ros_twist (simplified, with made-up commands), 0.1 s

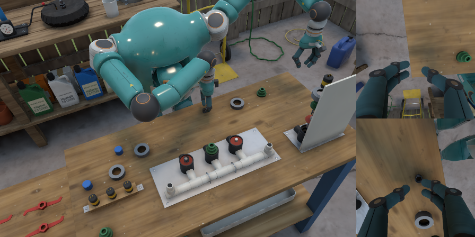R 261 104 895, 0 1 -100, -97 26 0, 23, tips 0 -21 146, 12 20 147, -12 20 147. L 282 552 969, 0 -1 -100, -13 -99 1, 24, tips 0 21 145, 12 -20 146, -12 -20 146. Base. Camera 1012 -249 1725, -65 19 -73, 37 93 -9

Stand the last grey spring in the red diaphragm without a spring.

right_twist: {linear: {x: -0.047, y: -0.044, z: -0.012}, angular: {x: 0.00, y: 0.00, z: 0.00}}
right_gripper: {position: 0.023}
right_thumb: {thumb_x: 0.000, thumb_y: 0.000, thumb_z: 0.000}
right_index: {index_x: 0.000, index_y: -0.017, index_z: 0.000}
right_middle: {middle_x: 0.000, middle_y: -0.011, middle_z: 0.001}
left_twist: {linear: {x: 0.000, y: 0.000, z: 0.000}, angular: {x: 0.00, y: 0.00, z: 0.00}}
left_gripper: {position: 0.024}
left_thumb: {thumb_x: 0.000, thumb_y: 0.000, thumb_z: 0.000}
left_index: {index_x: 0.000, index_y: 0.000, index_z: 0.000}
left_middle: {middle_x: 0.000, middle_y: 0.000, middle_z: 0.000}
cmd_vel: {linear: {x: 0.000, y: 0.000}, angular: {z: 0.00}}
